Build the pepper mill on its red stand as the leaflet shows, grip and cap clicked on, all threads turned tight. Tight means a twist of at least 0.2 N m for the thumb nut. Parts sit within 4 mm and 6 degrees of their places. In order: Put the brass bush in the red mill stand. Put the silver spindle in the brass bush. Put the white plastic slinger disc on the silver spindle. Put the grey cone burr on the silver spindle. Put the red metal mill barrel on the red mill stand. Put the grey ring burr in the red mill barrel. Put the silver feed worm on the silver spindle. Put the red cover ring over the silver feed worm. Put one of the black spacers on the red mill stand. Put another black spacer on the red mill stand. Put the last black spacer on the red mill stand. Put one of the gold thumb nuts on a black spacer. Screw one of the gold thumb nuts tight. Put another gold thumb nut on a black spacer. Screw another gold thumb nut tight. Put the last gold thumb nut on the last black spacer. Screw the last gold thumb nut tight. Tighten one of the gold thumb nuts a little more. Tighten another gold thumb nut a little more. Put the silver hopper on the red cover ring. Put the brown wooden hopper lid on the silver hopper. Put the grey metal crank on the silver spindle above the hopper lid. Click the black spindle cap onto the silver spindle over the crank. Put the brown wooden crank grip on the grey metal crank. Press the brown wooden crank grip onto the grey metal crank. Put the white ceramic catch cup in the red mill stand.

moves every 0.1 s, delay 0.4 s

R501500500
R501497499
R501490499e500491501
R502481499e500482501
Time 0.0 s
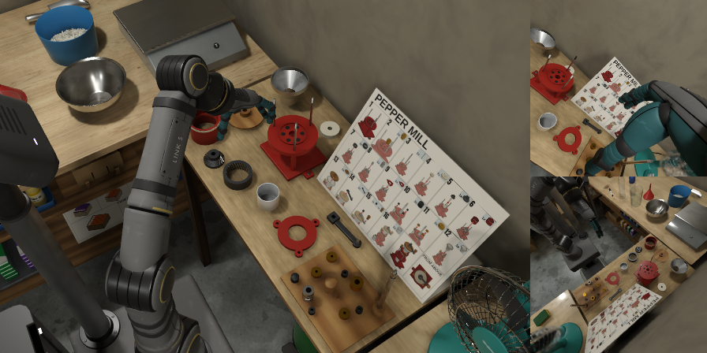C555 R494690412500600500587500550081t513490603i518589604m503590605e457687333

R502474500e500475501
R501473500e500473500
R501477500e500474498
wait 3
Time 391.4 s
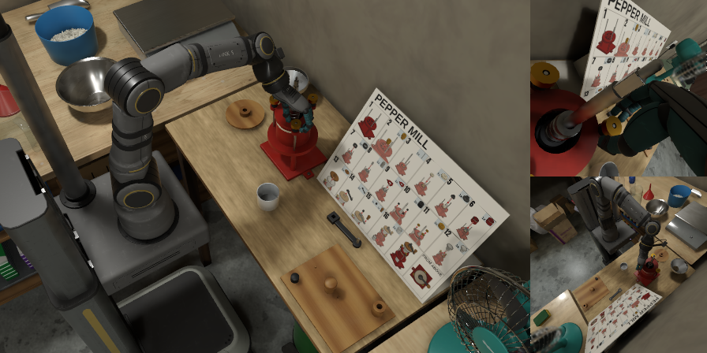C555 R522745463500600500586500449031t513518604i518561605m504561605e442677423

R502498499500458498500
R503498499500473498500
R502499499500487499500
hold
hold
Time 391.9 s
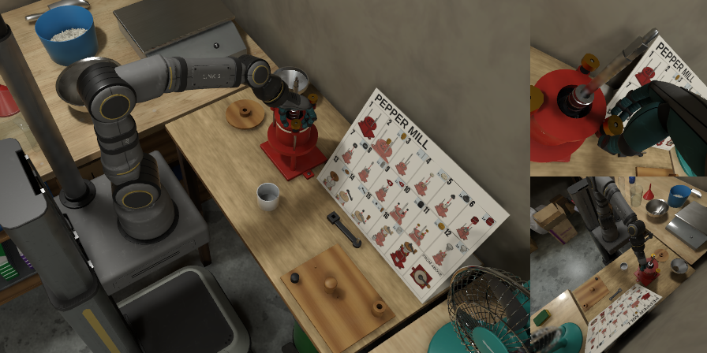C555 R521746463499600500600501510031t513518605i518561605m504561605e431676419

hold
hold
hold
hold
R501501500t500505500i500495500m500496500
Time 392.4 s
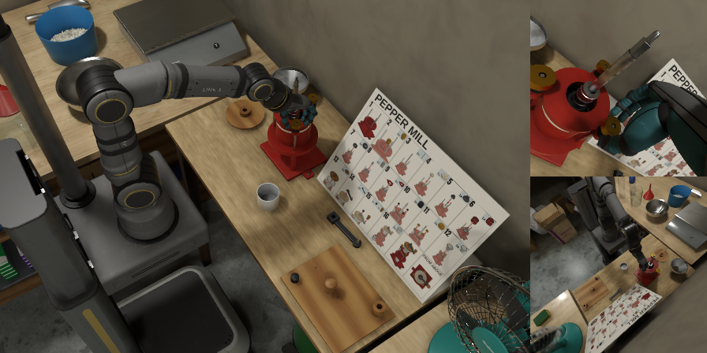C555 R522745462500600500592500540031t513518605i518561605m504561605e431676418

hold
R500501500t500505500i500495500m499496500
R500501500500503500500t500505500i500494500m499496500
R500501500500516501500t500499500m500496500
R501501500500532501500i500499500m500496501
R501501500500546501500t500504499i499496499m500499500
R501500499500557500500t501512497i499491497m500497498
R502499498499554498500t501518495i499487496m500494497
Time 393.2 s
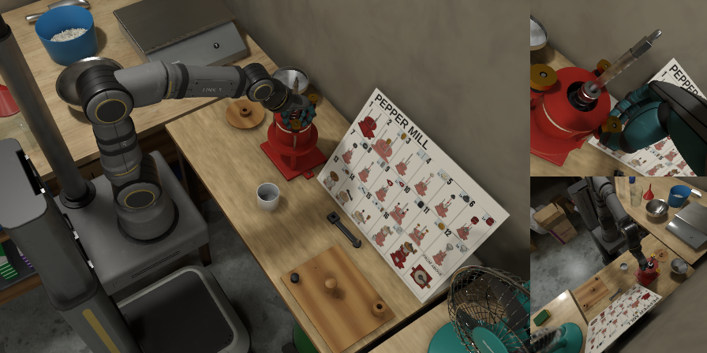C555 R522745462500600500592500539021t513522605i518556606m503556605e431676418

R502498498499538497500t502519494i499485495m501492497
Rt504518494
hold
Rt505519494i498488496
hold
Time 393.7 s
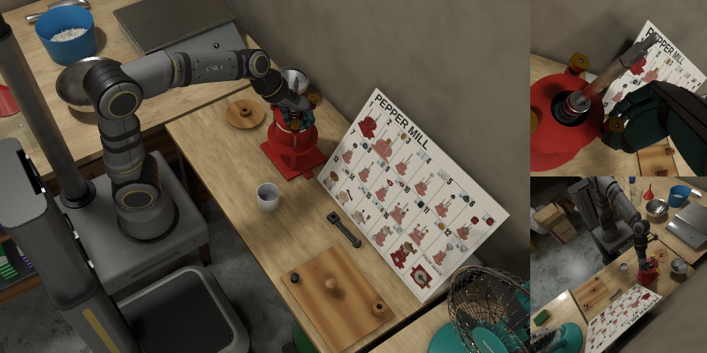C555 R522746463498600501599502489019t512524604i518555606m503557606e435676421

R500498497500503500500
R500499497500520501500
R500499497500538501500
R500499497500537500500
R500499496499525500500
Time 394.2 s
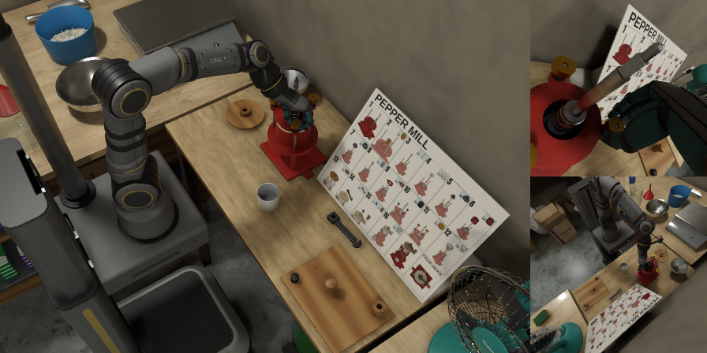C555 R522746463501600500594499465017t512525604i519553605m504556605e438676422

Rt507518494
hold
R498499495500502500500
Rt509518494m499491497
hold
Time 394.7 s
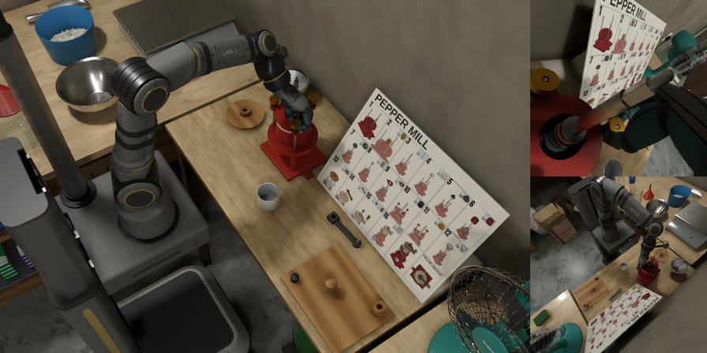C555 R523746464500600500576500435016t509525604i519551605m504557606e446678425

hold
Rt505510497i499495498m500495498
Rt500501500i500499500m501500500
Rt499499500i500501500m501501500
Rt500499500i500501500m500502500
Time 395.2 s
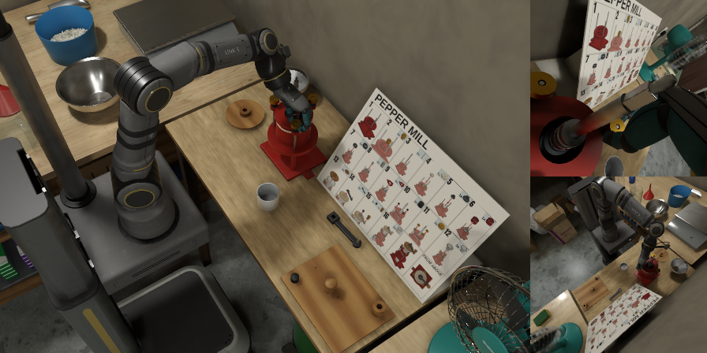C555 R523746464501600500574500433016t510525604i519551605m503557606e447678425

R499499498t500499500i499501500m500502500
Rt500498500i499502500m500503500
Rt501493500i499509500m500507500
Rt502493500i499510499m499504500
Rt502496500i499508499m499501500
Ri499502500
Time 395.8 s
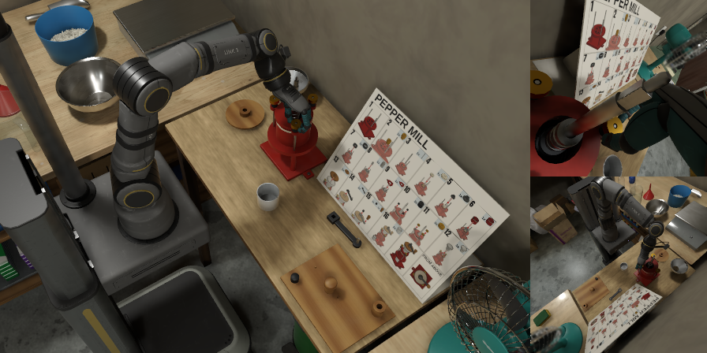C555 R522745463501600500574499432022t510522604i520554606m504559606e447678425

Rt501500500m500499499
Ri500498500
hold
hold
hold
hold
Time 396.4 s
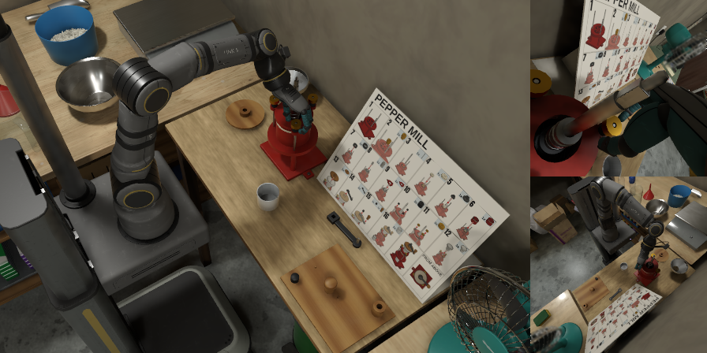C555 R522745463501600500574500432035t512516605i518563606m503563605e447678425

R501495499
R501487499
R500478499500498501500
R500472500500493501500
R499467502501488501500
R497465504501483501500
R494463506501479501500
R492465509500477501500
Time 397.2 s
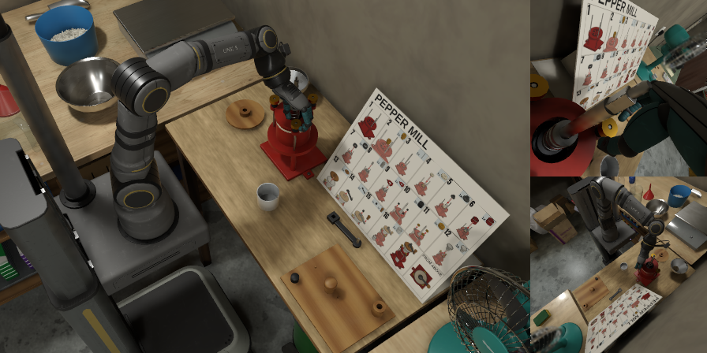C555 R522742463500600500574500433034t512516605i518562605m504563605e446678425

R490466511500476501500
R489469513500476501500
R489472513500476501500
R489475514501476501500
R489478514501476501500
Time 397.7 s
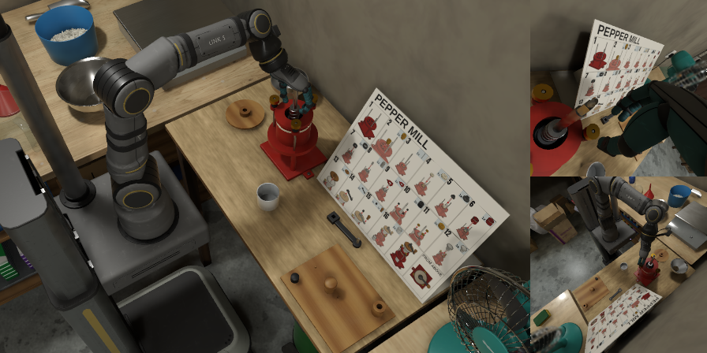C555 R520728464499600501588502452034t512516605i518562605m504563605e438676422

R489480514500475501500
R490483514500475501500
R491486514500476501500
R492489514500476501500
R494491512500476500500e494501500
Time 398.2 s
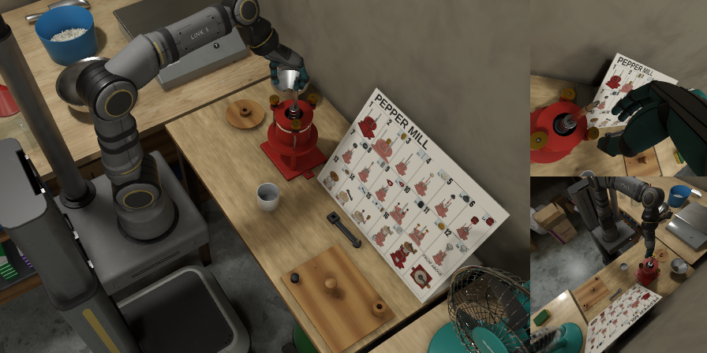C555 R515717470497600500599503484034t512516605i518562605m504563605e431676420

R495494512500476500500
R496496511500476500500
R497499510500476500500
R498501509501476500500
R499504508501476500500
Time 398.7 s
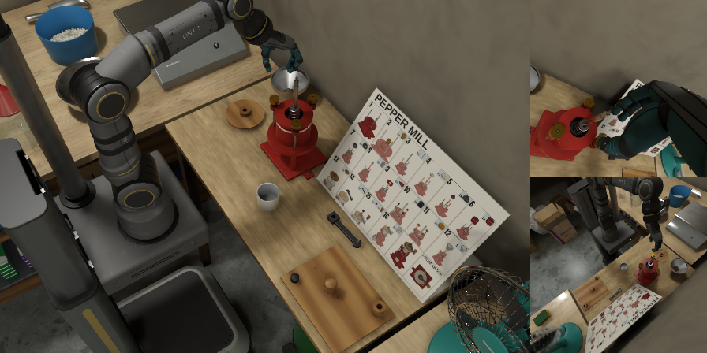C555 R511711476496600499598504519034t512516605i518562605m504563605e428676419

R500506507501475500500
R501508506500475500500
R502510505500476500500
R503512505500476500500
R503515504501476500500
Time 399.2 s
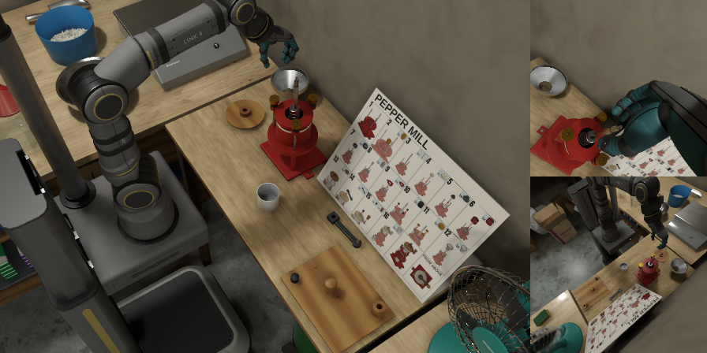C555 R509711479497600498588504547034t512516605i518562605m504563605e428676419

R504517503501476499500
R504519502501476499500
R504521502501476500500
R505523501501475500500
R505524500502475500500
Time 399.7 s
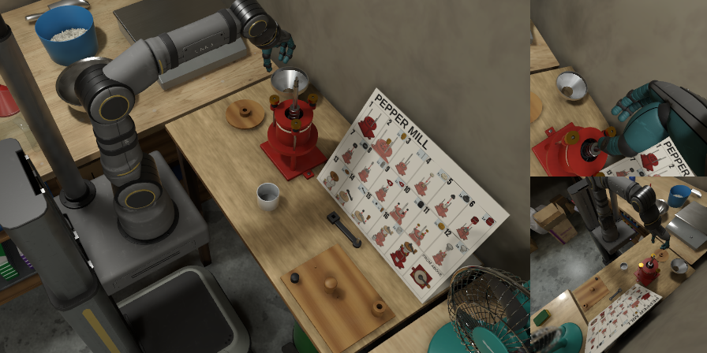C555 R509715482498600497567504575034t512516605i518562605m504563605e431676419

R504526500502475500500
R504528500501476500500
R503529500501477500500
R503527500501479500500
R502525499501482500500
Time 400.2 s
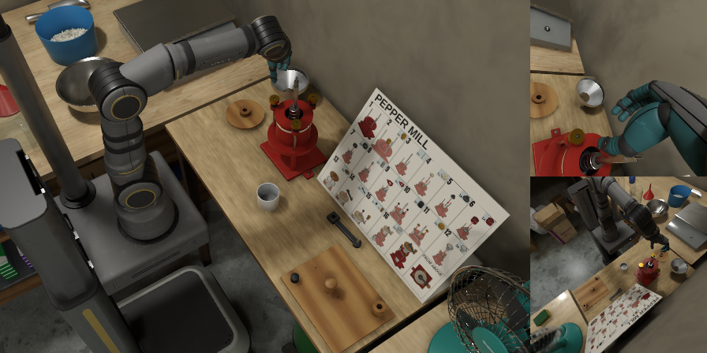C555 R511724483500600498534502594034t512516605i518562605m504563605e437676420

R501519499501486500500
R501512500
hold
hold
hold
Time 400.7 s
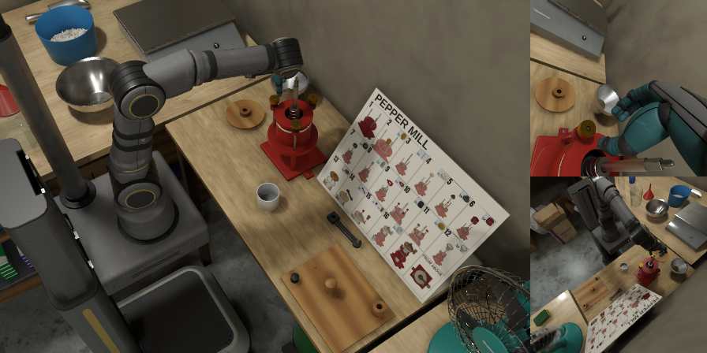C555 R512734483500600499505501600034t512516605i518562605m504563605e445678422

hold
R497508499
R493516499
R490520498
R491518499
R494512499
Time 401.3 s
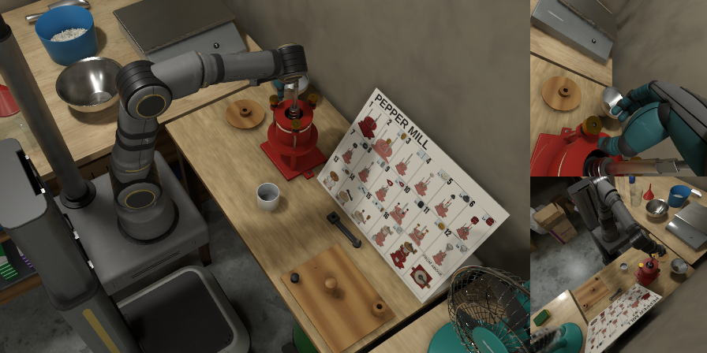C555 R512738483500600500496500600034t512516605i518562605m504563605e447678423

hold
hold
hold
hold
R501500500t500505500i500495500m500496500
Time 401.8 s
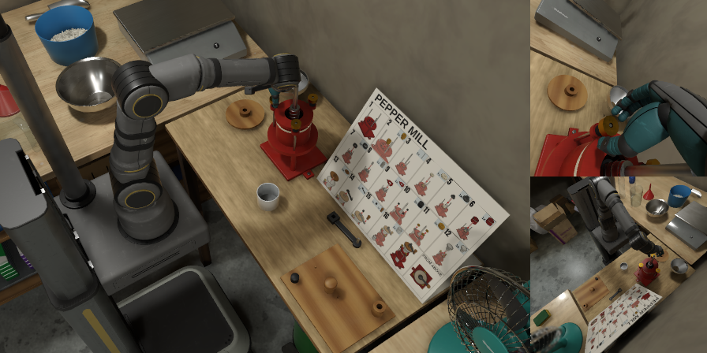C555 R509744483500600500496500600034t512516605i518562605m504563605e446678423

hold
Rt500505500i500495500m500496500
Rt500505500i500495500m500496500
Rt500504500i500495500m500496500
Rt500499500i500495500m500496500
Rt500499500i500501500m500496500
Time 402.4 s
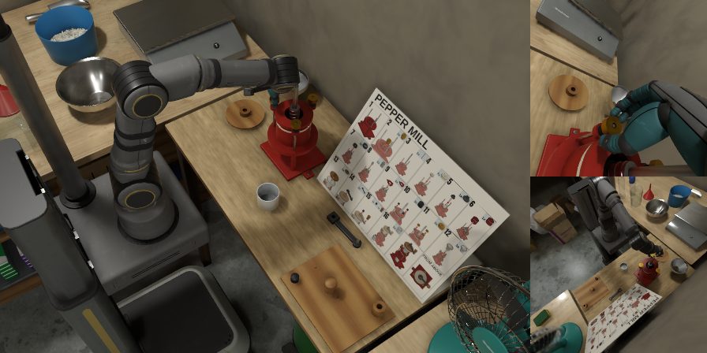C555 R509745483500600500496500600028t512519605i518559605m504560605e446678423

Rm500495500
Rm500495500
Rt501508498i500494498m500499499
Rt501512497i499490498m500498498
Rt501513497m500497498
Rt501513497i499491498
hold
